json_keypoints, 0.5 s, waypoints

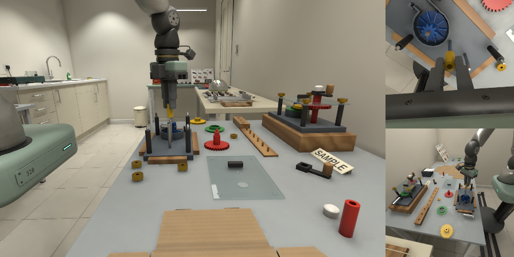R 417 186 934, 0 0 -100, 70 -71 0, 16. Base. Camera 451 -409 1029, 5 96 -28, 100 -6 -1
{"arm": {"points": [417.2, 186.3, 1054.3, 404.5, 198.8, 934.2, 429.7, 173.4, 934.3]}, "base": [0.0, 0.0, 0.000]}

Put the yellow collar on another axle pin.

{"arm": {"points": [417.7, 185.6, 1042.3, 410.5, 192.7, 922.3, 424.9, 178.2, 922.3]}}
